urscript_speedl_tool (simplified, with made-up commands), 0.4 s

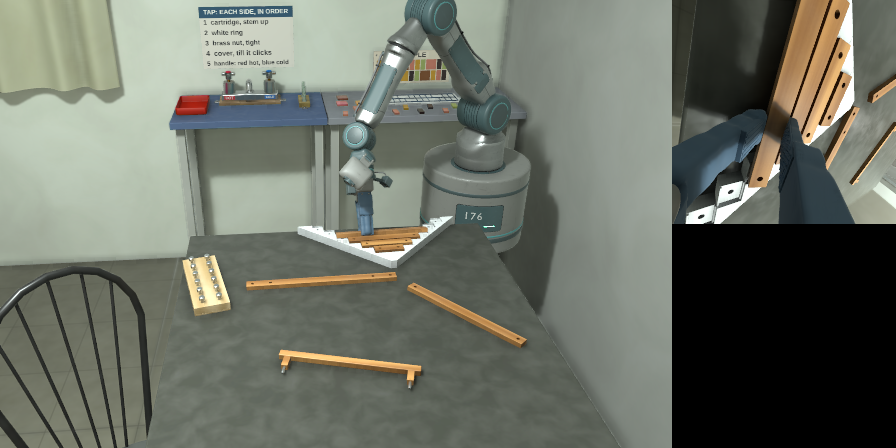R 82 797 1482, 8 84 -53, 13 -54 -83, 21. Base. Camera 1584, 0 46 89, 100 0 0

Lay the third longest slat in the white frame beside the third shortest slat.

speedl(in_tool([0.000, -0.002, -0.002, 0.00, 0.00, 0.00]), a=5)
rq_move(255)
set_base([0.000, 0.000, 0.000])
